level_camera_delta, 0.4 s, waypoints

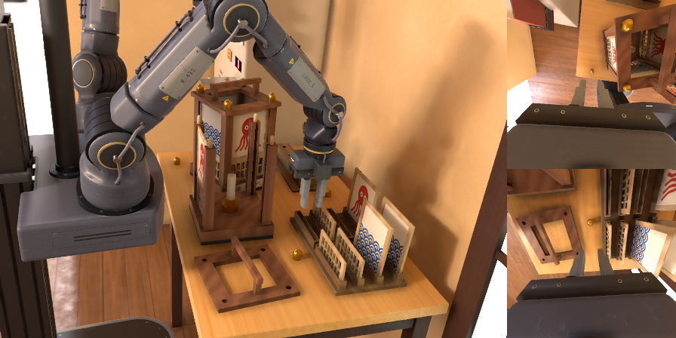R 167 574 1014, -1 100 0, 96 1 27, 24. L -126 392 1572, 1 100 0, 33 0 -95, 20. Base. Camera 756, 3 44 90, 100 -6 0

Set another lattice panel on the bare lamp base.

R565570463500500499500 L500500500 B500500500
